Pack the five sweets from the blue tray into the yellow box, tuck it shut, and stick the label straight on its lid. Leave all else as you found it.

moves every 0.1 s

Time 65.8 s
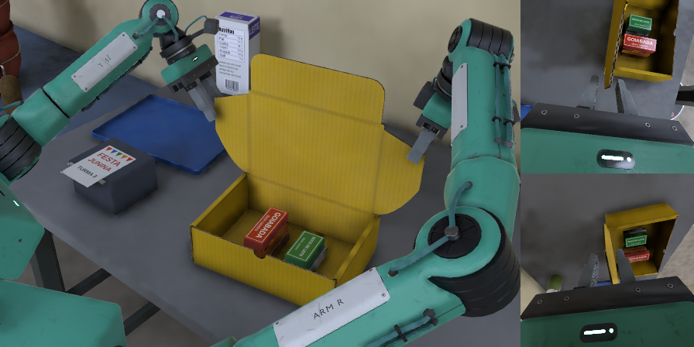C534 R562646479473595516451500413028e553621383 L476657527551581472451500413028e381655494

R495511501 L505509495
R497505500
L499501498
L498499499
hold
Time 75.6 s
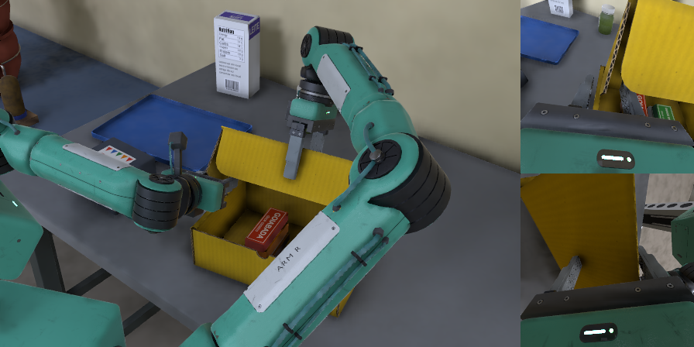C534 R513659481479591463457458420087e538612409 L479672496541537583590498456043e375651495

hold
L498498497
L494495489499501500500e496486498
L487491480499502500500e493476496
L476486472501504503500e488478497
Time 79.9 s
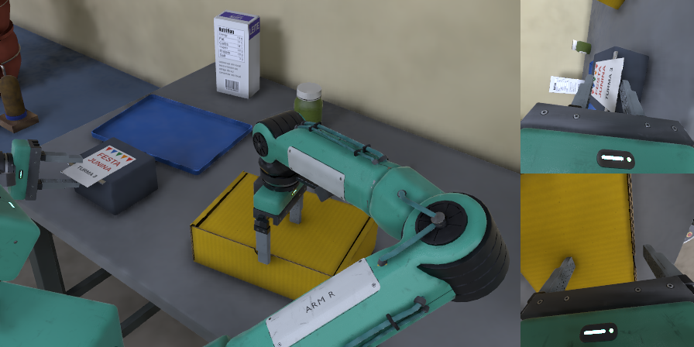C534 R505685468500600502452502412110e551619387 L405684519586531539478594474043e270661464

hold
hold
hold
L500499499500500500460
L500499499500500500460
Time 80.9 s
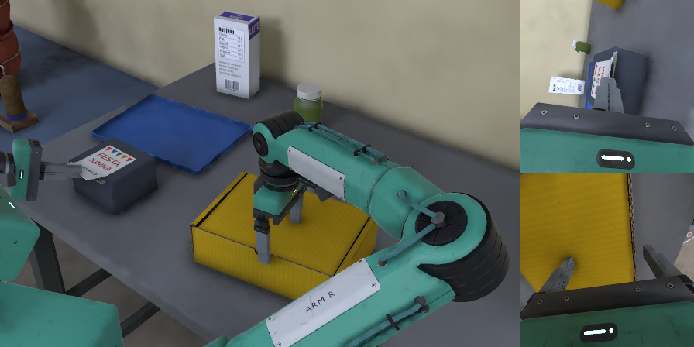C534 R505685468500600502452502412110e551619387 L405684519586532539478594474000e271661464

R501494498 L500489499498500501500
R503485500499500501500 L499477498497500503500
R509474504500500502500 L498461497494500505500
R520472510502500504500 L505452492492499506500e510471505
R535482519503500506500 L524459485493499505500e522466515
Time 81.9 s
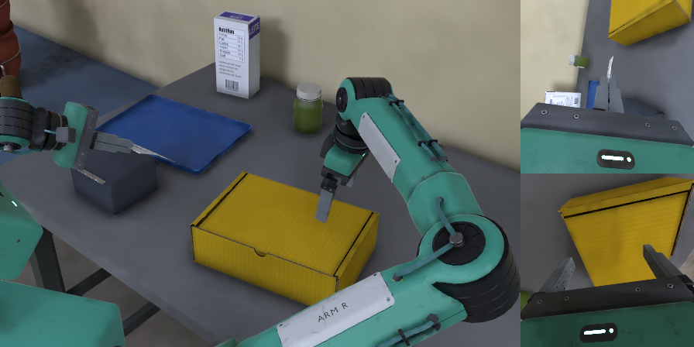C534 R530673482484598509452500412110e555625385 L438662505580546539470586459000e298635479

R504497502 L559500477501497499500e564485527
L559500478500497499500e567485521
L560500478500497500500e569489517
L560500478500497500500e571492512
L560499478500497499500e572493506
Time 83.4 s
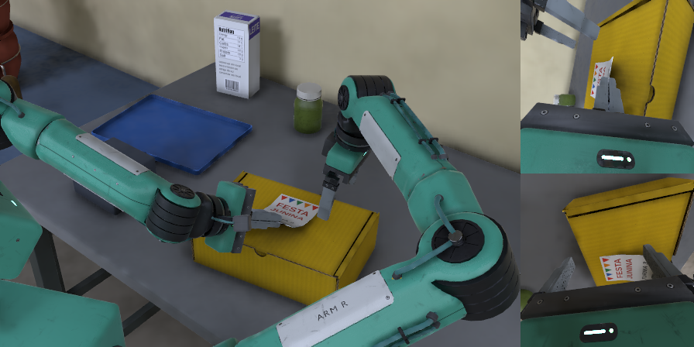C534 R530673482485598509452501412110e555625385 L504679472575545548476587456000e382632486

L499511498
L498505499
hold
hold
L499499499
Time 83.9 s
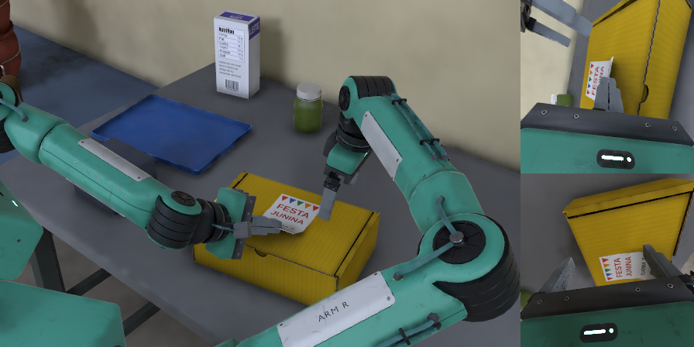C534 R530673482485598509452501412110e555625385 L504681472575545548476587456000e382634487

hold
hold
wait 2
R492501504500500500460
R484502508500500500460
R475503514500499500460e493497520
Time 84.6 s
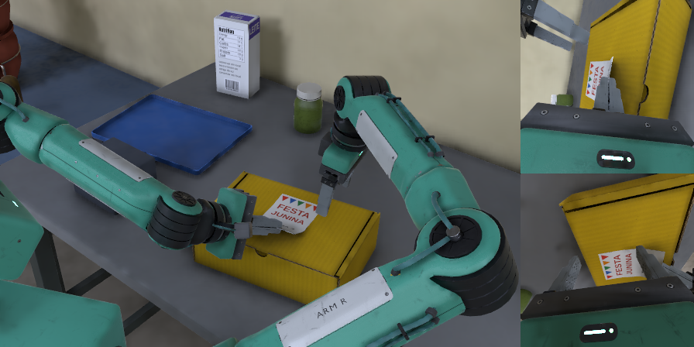C534 R527673484485598509452500412078e554624388 L504681472575545548476587456000e382634487

R469505517500499500460 Le501497498
R470512516500500500460
R475517512501500500460
R486518506501500500476
R496515502 L499499499501499500500
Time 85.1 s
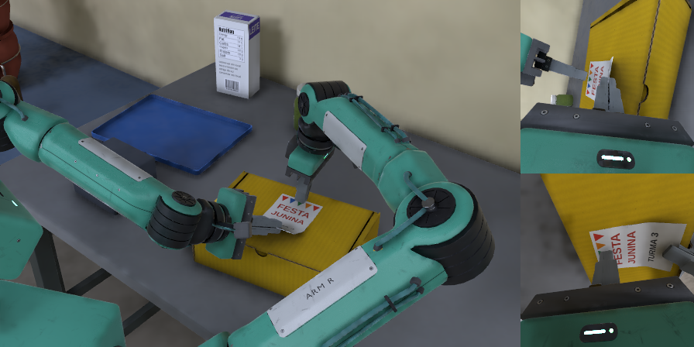C534 R514681492485598509453501412000e550623398 L504681472575545548476587456000e383633486

R499512499
R499509499 L499499499500500500500
R498504499
L498499499
hold
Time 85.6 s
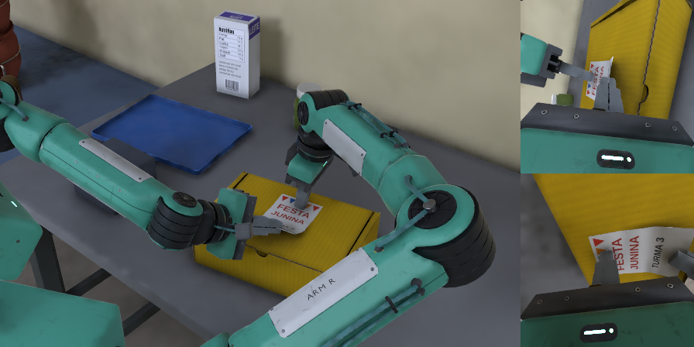C534 R515684492485598510452501412000e551623398 L504681472575545549476587456000e383633486

hold
L498499499500500500510
hold
hold
hold
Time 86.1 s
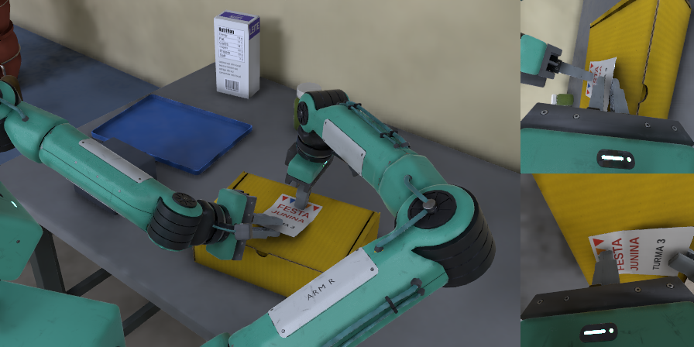C534 R515684492485598510452501412000e551624398 L504681472575545549476587456010e383633486

L495497498
L490493494
R498501499 L481488488
R498494499 L472483482
R493492489 L470482481
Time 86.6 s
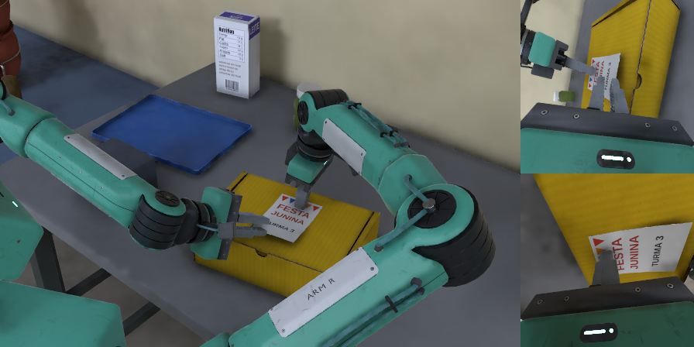C534 R515684492485598509452501412000e551623398 L496677467575545549476587456010e378629486

R483494471 L477485484
R483501469 L487491490
R492508483 L495496495
R498509497
R499505501
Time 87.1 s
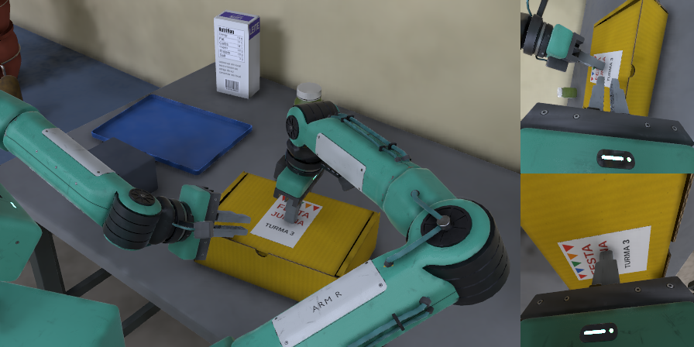C534 R509684482485598510452501412000e553623391 L490672462575545549476587456010e374625486

R498500501
R499495500
R493492490
R484494472
R483501468
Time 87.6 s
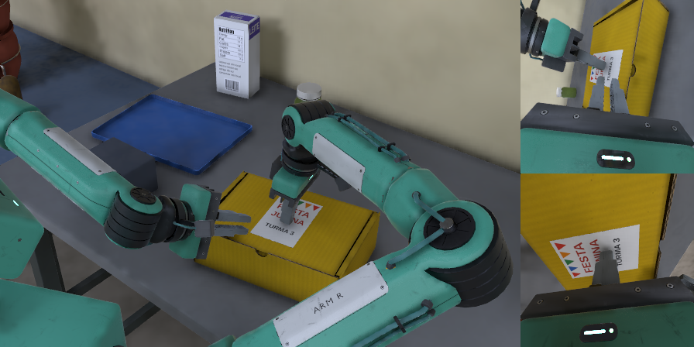C534 R506683477485598509453501412000e554623387 L490673463575545549476587456010e374626486

R491508483
R497509497
hold
R499499501
R499490501
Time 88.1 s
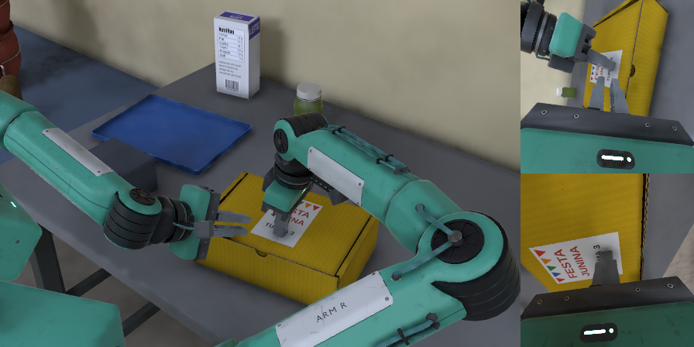C534 R504685473485598509452501412000e555624385 L490673463575545549476587456010e374626486

R498486500
hold
hold
hold
hold
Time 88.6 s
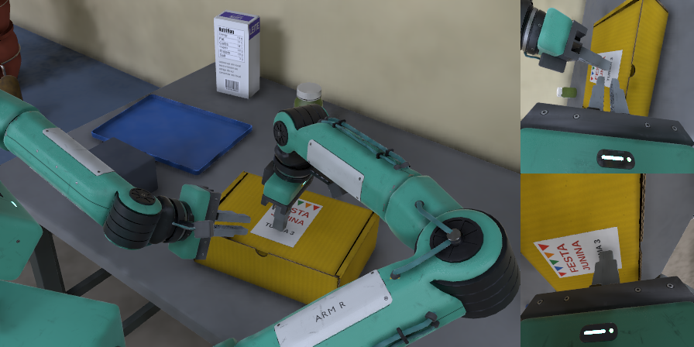C534 R504681473485598509453501412000e554623385 L490673463575545549476587456010e374625486

hold
R499498499
L497499499
hold
hold
hold
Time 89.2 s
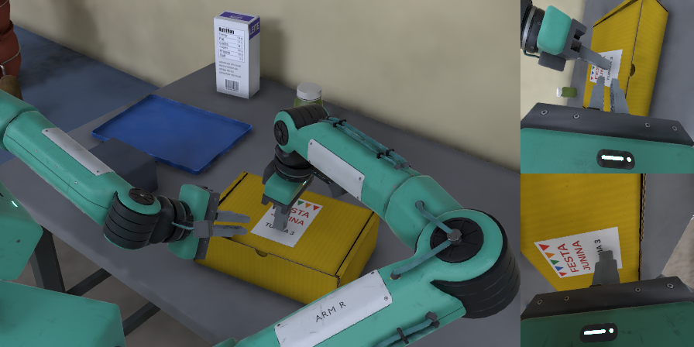C534 R504681473485598509453501412000e554623384 L490673463575545549476587456010e373626486

R502495499500500500540 L494497501500500500540
R506489497500500500540 L489493504500500500540
R511479495500500500540 L480488509500500500540e475494503
R516471494500500500540 L472484513500500500526e465492503
R518467493 L468482514e460494503
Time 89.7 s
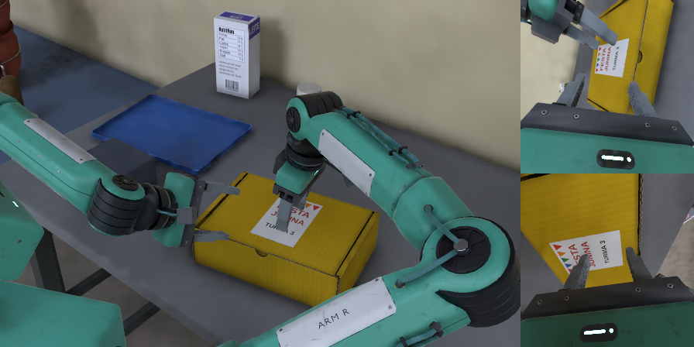C534 R510673471484598509452501412068e555623380 L482668467575545549476587456070e363623487

R518469493 L470483514e462496502
R514477495 L478487511e472498501
R508486497 L487492506e483499501
R503493498 L494497502e493500500
hold
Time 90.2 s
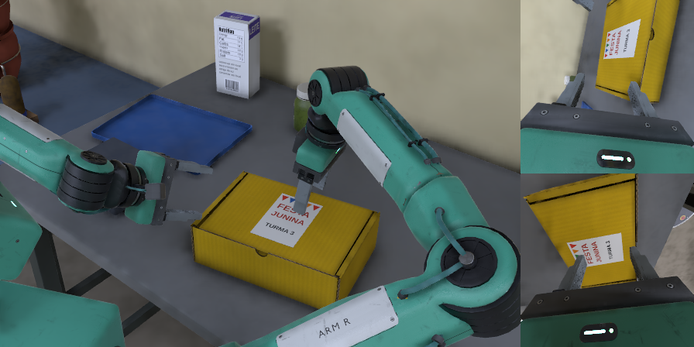C534 R516663469484598509453501412070e555622377 L472663472575545549476587456070e350621487

hold
hold
hold
hold
hold
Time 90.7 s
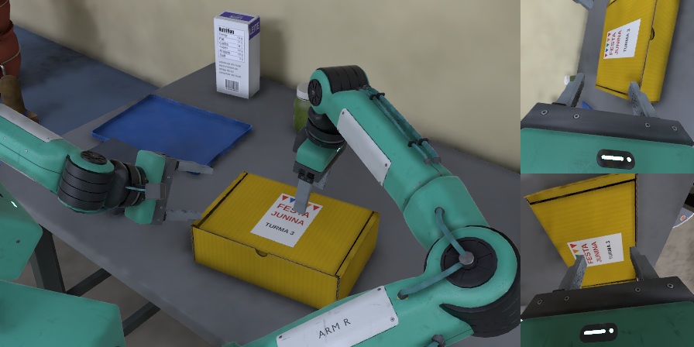C534 R516662469484598509453501412070e555622377 L472663472575545549476587456070e350621487

hold
hold
hold
hold
hold
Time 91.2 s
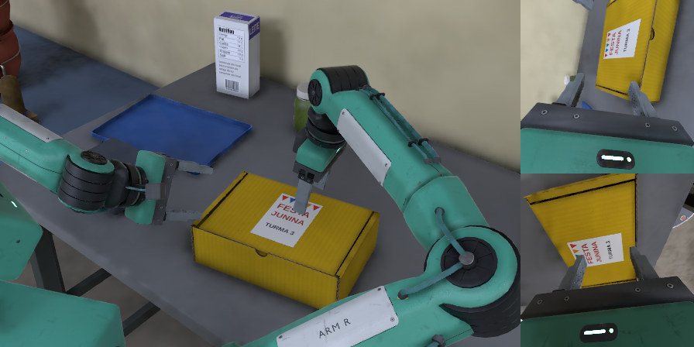C534 R516662469484598509453501412070e555622377 L472663472575545549476587456070e350621487

done
